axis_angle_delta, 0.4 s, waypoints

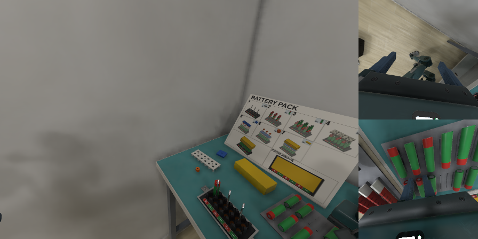R 364 -325 29, 8 -10 -99, 79 61 0, 24. L 141 469 140, 0 0 -100, 87 -50 0, 110. Base. Head 14 25. Camera 119 22 445, 88 22 -42, 24 -97 0

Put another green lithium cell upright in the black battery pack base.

right position: 0.0 0.0 -0.8; rotation: 0.62 -0.77 -0.13 0.1
base: 0.0 0.0 0.0
